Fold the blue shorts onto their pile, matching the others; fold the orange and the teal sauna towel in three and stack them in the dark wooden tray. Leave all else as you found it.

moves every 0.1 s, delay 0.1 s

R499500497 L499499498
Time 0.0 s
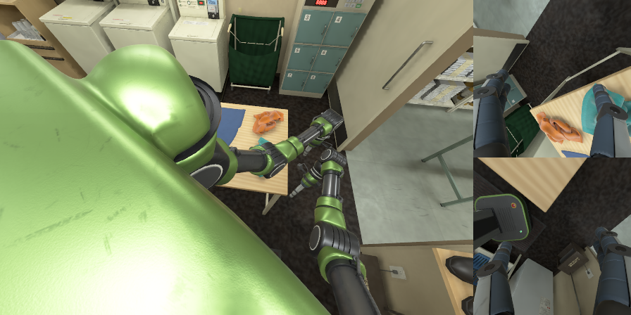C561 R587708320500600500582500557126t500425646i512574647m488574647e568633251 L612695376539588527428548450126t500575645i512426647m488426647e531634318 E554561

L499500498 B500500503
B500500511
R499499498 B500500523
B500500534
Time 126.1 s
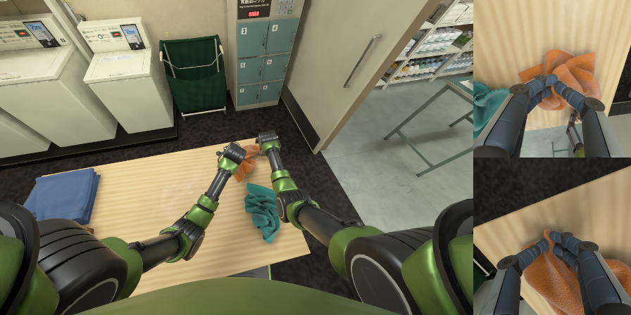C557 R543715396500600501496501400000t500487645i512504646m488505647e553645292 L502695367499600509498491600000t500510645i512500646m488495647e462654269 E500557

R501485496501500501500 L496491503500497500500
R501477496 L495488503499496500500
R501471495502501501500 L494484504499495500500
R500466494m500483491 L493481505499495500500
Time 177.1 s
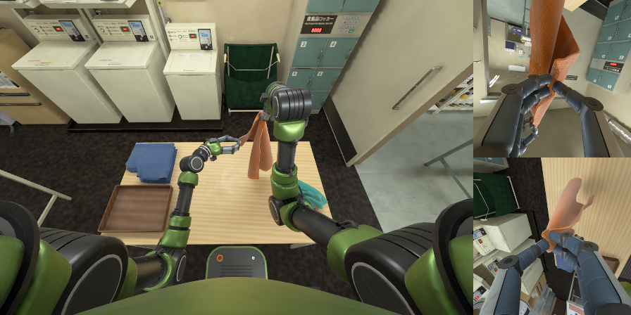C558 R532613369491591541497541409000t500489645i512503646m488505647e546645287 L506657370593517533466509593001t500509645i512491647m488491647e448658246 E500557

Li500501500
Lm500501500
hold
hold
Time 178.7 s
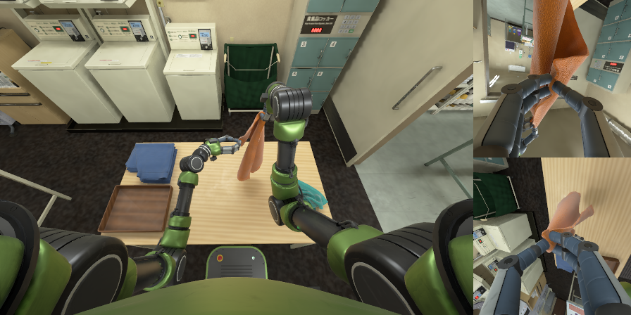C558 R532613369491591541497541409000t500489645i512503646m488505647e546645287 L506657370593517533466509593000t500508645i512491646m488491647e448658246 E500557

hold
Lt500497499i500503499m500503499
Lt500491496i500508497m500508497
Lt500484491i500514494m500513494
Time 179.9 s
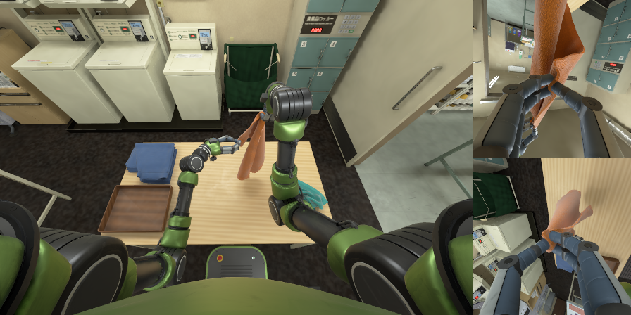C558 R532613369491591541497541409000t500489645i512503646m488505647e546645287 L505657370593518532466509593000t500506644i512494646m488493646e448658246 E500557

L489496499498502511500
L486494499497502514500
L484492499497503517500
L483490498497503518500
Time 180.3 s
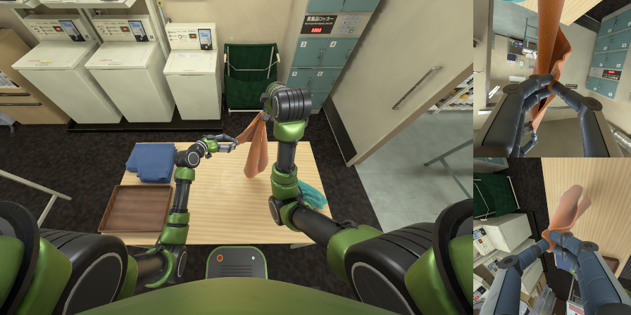C558 R532613369491591541497541409000t500489645i512503646m488505647e546645287 L501656370590532530467507594000t500506644i512494646m488493646e448658249 E500557

L483488499497503519500
L483488499496503519500
L483487499497503519500
L483485498498501519500
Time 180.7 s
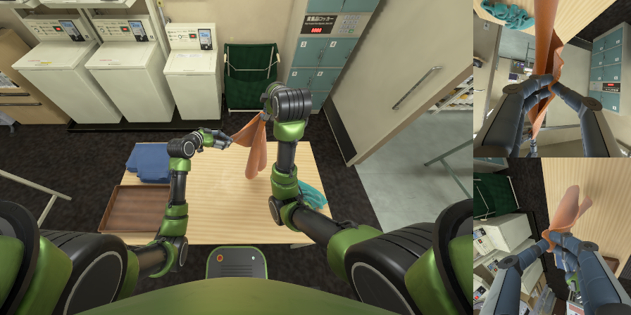C558 R532613369491591541497541409000t500489645i512503646m488505647e546645286 L495652370582552525469503595000t500506644i512494646m488493646e448657255 E500557

L483483498500499518500
L484480498502498518500
L484477498503497518500
L484474498503497519500
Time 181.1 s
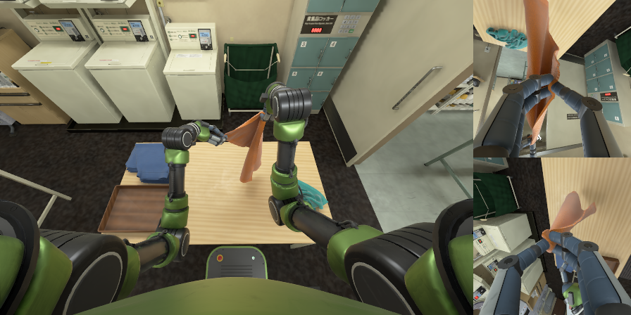C558 R532613369491591541497541409000t500489645i512503646m488505647e546645286 L489646370568569526468495595000t500506644i512494646m488493646e449656262 E500557

L485472498503497519500
L487471499503498519500
L489471499503498519500
L491472499503498519500
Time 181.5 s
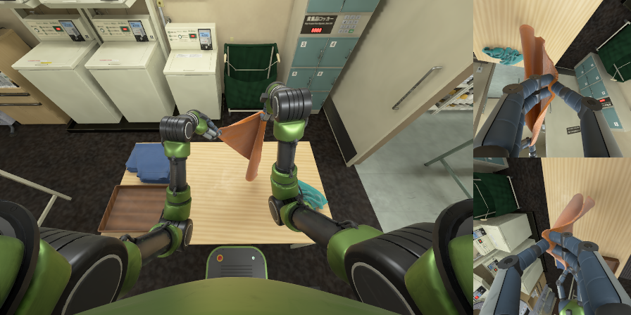C558 R532613369491591541497541409000t500489645i512503646m488505647e546645286 L483636370550581531468484593000t500506644i512494646m488493646e451654270 E500557

L493473498503498518500
L495472498503499518500
L496472498503500519500
L497472498503500519500
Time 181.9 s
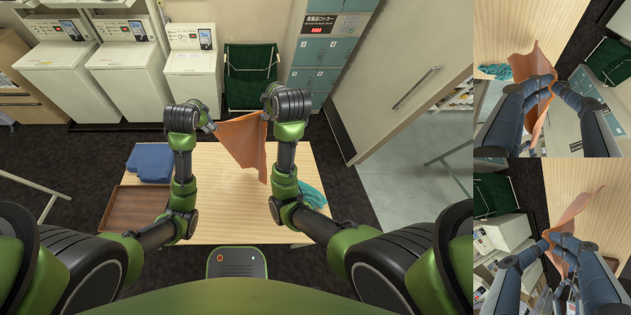C558 R532613369491591541497541409000t500489645i512503646m488505647e546645286 L480627370530588536471473592000t500506644i512494646m488493646e455650278 E500557

L497472498503499519500
L498474498503499517500
L499477498502499515500
L500482498502500512500
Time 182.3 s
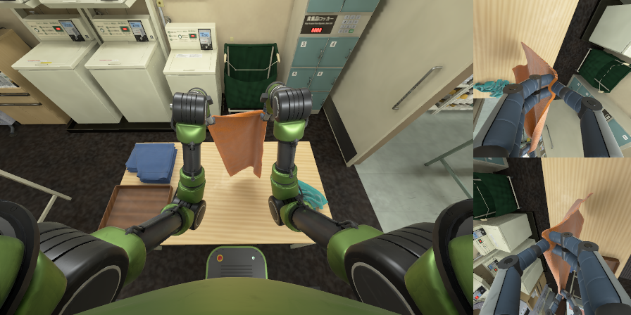C558 R532613369491591541497541409000t500489645i512503646m488505647e546645286 L478617370510591539477464590000t500506644i512494646m488493646e462646285 E500557

L500486499501500509500
hold
hold
hold
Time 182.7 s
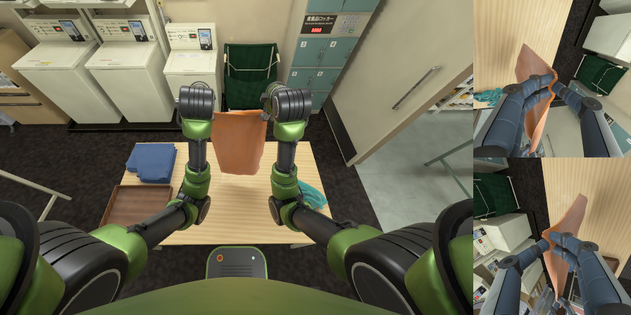C558 R532613369491591541497541409000t500489645i512503646m488505647e545645286 L478613371501592540481461590000t500506644i512494646m488493646e466643289 E500557

L500500498
hold
hold
hold
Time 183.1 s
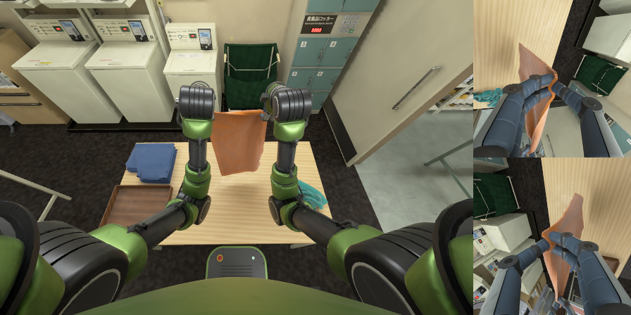C558 R532613369491591541497541409000t500489645i512503646m488505647e546645286 L478613371501592540481461590000t500506644i512494646m488493646e466643289 E500557

hold
hold
hold
hold
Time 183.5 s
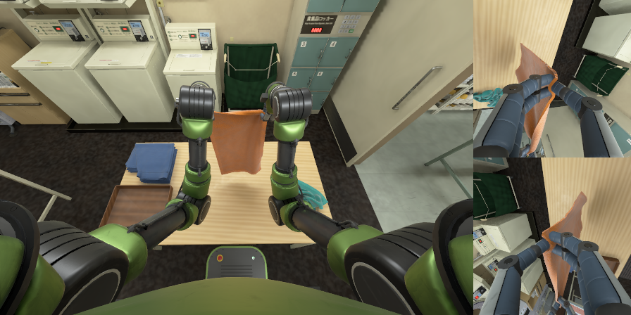C558 R532613369491591541497541409000t500489645i512503646m488505647e546645286 L478613371501592540481461590000t500506644i512494646m488493646e466643289 E500557

hold
hold
hold
hold
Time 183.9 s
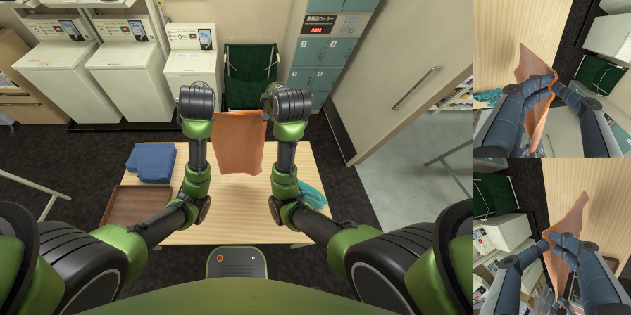C558 R532613369491591541497541409000t500489645i512503646m488505647e546645286 L478613371501592540481461590000t500506644i512494646m488493646e466643289 E500557

hold
hold
hold
hold
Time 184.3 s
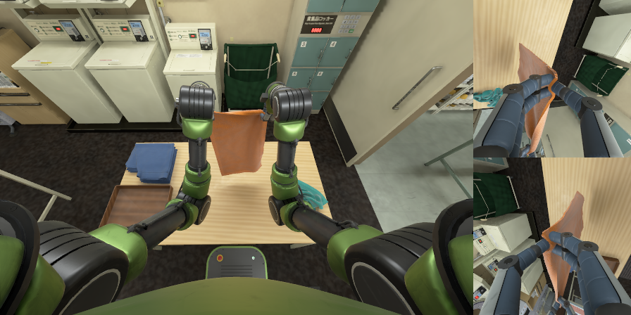C558 R532613369491591541497541409000t500489645i512503646m488505647e546645286 L478613371501592540481461590000t500506644i512494646m488493646e466643289 E500557

hold
hold
hold
hold
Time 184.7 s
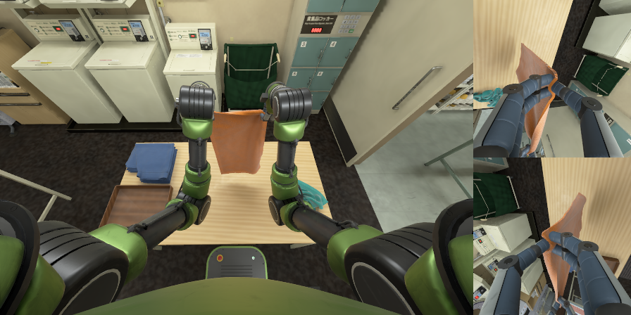C558 R532613369491591541497541409000t500489645i512503646m488505647e546645286 L478613371501592540481461590000t500506644i512494646m488493646e466643289 E500557

hold
hold
hold
hold
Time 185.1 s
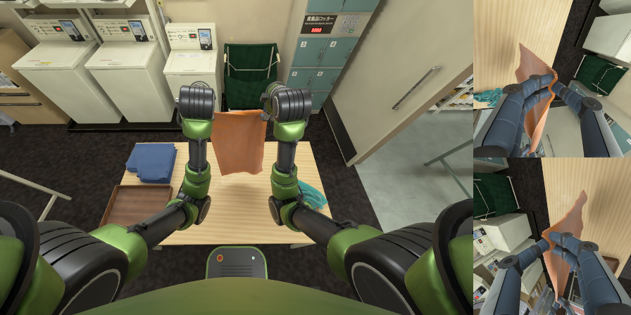C558 R532613369491591541497541409000t500489645i512503646m488505647e546645286 L478613371501592540481461590000t500506644i512494646m488493646e466643289 E500557

hold
hold
hold
hold
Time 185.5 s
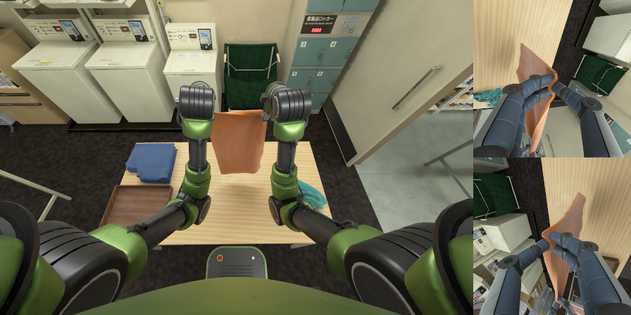C558 R532613369491591541497541409000t500489645i512503646m488505647e546645286 L478613371501592540481461590000t500506644i512494646m488493646e466643289 E500557

hold
hold
hold
hold
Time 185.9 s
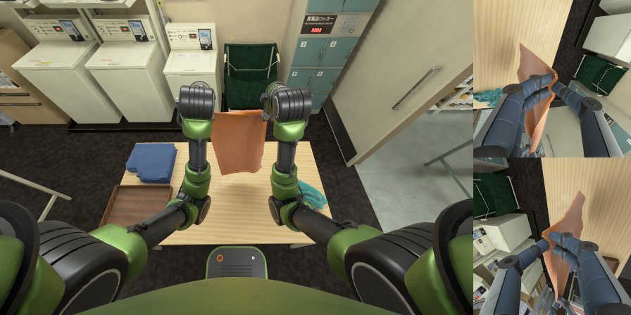C558 R532613369491591541497541409000t500489645i512503646m488505647e546645286 L478613371501592540481461590000t500506644i512494646m488493646e466643289 E500557

hold
hold
hold
hold
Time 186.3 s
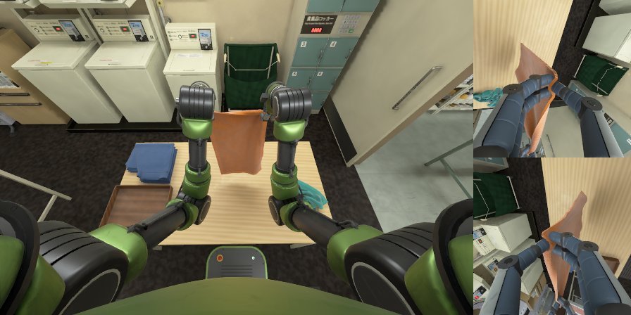C558 R532613369491591541497541409000t500489645i512503646m488505647e546645286 L478613371501592540481461590000t500506644i512494646m488493646e466643289 E500557

hold
hold
hold
R500504498e501501506 L500504498e498502505
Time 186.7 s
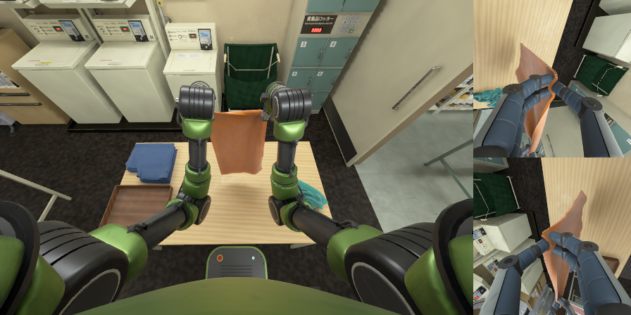C558 R532613369491591541497541409000t500489645i512503646m488505647e546645286 L478613371501592540481461590000t500506644i512494646m488493646e466643289 E500557

R500512498e501509506 L500512498e498510505
R500522498e502518505 L500522498e498518504
R500527499e502523504 L500527498e498523503
R500528499e502523504 L500528498e498524504
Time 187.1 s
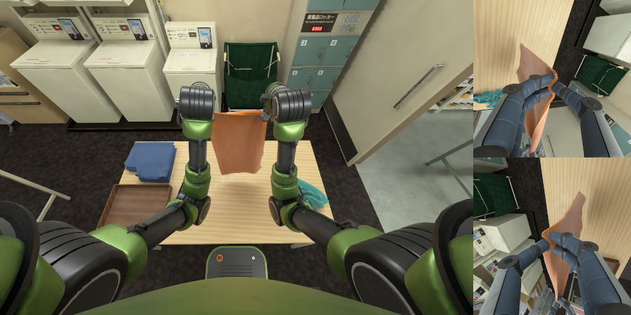C558 R532613369491591541497541409000t500489645i512503646m488505647e546644286 L478613371501592540481461590000t500506644i512494646m488493646e466642289 E500557

R500523498e501521508 L500523498e499521507
R500514498e500513509 L500514498e499514508
hold
R500501498
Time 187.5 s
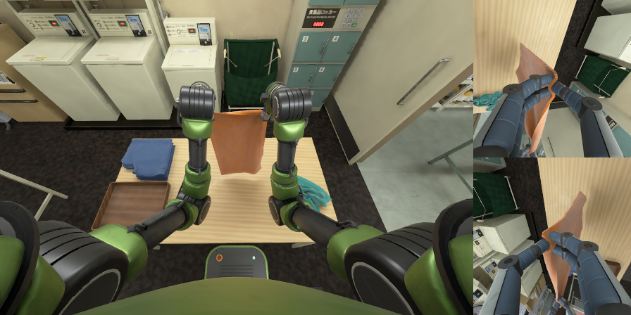C558 R532613369491591541497541409000t500489645i512503646m488505647e546644286 L478613370501592540481461590000t500506644i512494646m488493646e466643289 E500557

hold
hold
hold
hold
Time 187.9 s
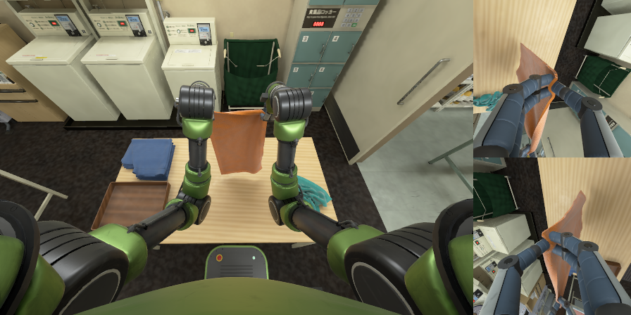C558 R532613369491591541497541409000t500489645i512503646m488505647e546645287 L478612371501592540481461590000t500506644i512494646m488493646e466643289 E500557

hold
hold
R500499501 L499500502
R499499505500501500500 L499499505
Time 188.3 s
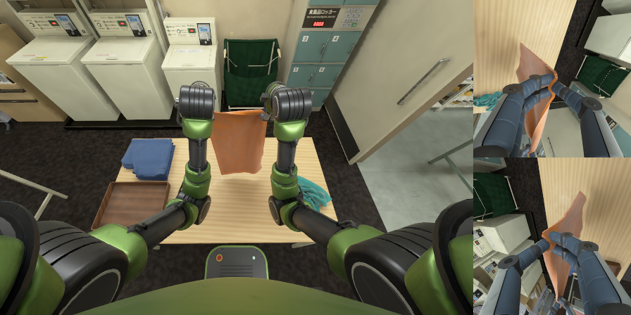C558 R532613369491591541497541409000t500489645i512503646m488505647e546645287 L478613371501592540481461590000t500506644i512494646m488493646e466643289 E500557

R499498511500502499500 L499498511501501501500
R499498515500502499500 L499497516
R499497520500503499500 L499497521501501501500
R500497523500503499500 L499497524500501501500
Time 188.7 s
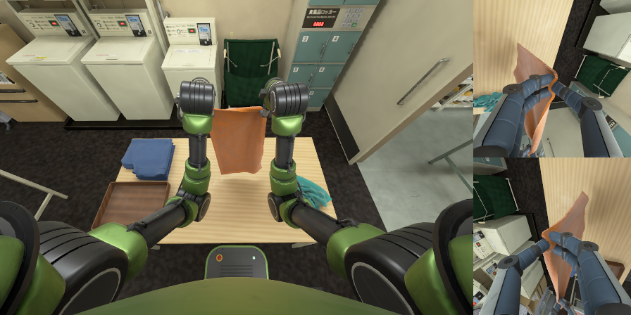C558 R532612374493591541496541409000t500489645i512503646m488505647e545643289 L478612375501591541482460590000t500506644i512494646m488493646e466642291 E500557

R500497525500504499500 L500497525500502501500
R500497525500504498500 L499497526
R499497525 L499498526501502501500
R499498525500503498500 L499498526501502501500
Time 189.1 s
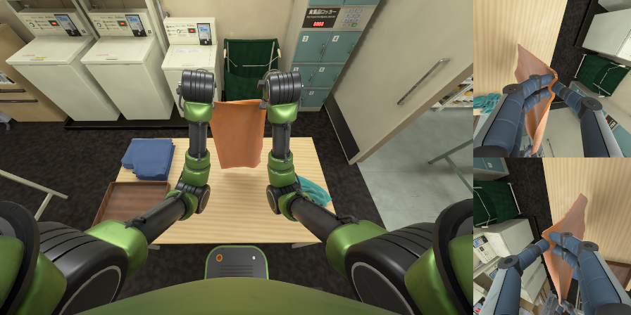C558 R532611383496591541492540409000t500489645i512503646m488505647e544639294 L478611385501592540484460590000t500506644i512494646m488493646e466638296 E500557

R500498526500504499500 L499498526501502501500
R500499526500504499500 L499498526501502501500
R500499526501503499500 L499499526
R500500525501502499500 L500500526
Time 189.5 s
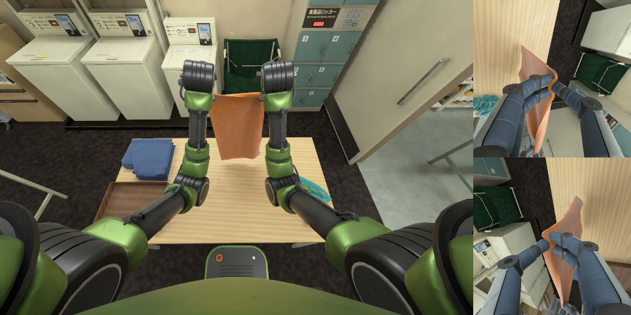C558 R532611393499592540489540409000t500489645i512503646m488505647e543635299 L478610395501591541486460590000t500506644i512494646m488493646e465635301 E500557

R500500525 L500500526
R500501525 L500500526
R500501526 L499501526
R500502526 L499502526
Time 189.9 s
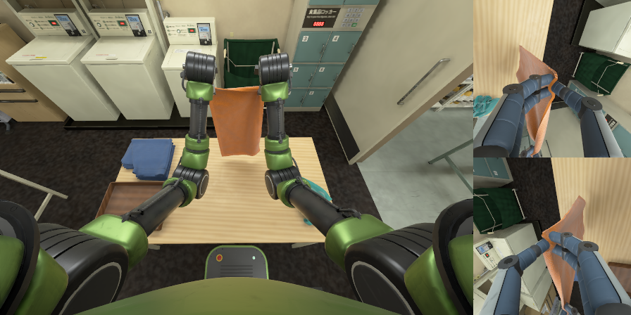C558 R532611403500591540488540409000t500489645i512503646m488505647e542631304 L478610405501591541487460591000t500506644i512494646m488493646e465630305 E500557

R500502526 L499503526
R500503526 L500503526
R500504526 L500504526
R501504525 L500504525
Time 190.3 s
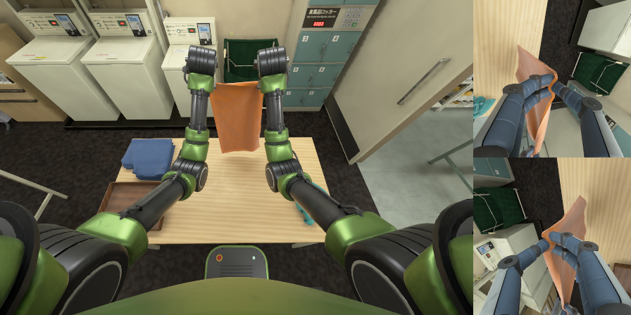C558 R532612413501591540488540409000t500489645i512503646m488505647e542627308 L478612414501591541487460591000t500506644i512494646m488493646e465626310 E500557

R501504523 L500504523
R500503520 L499503520
R500503515 L499503515
R500502510 L499502510
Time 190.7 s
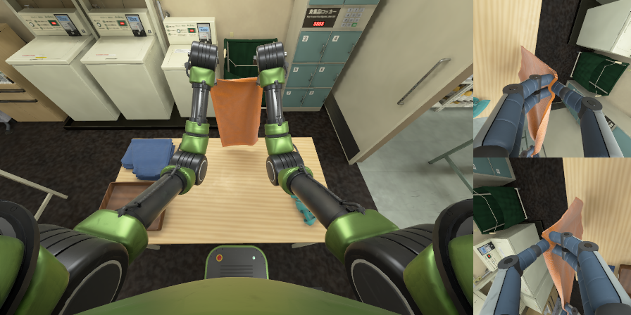C558 R532613421500591540488540409000t500489645i512503646m488505647e543622311 L479613423501591541487460591000t500506644i512494646m488493646e465622313 E500557

R500501505 L500501505
hold
hold
hold
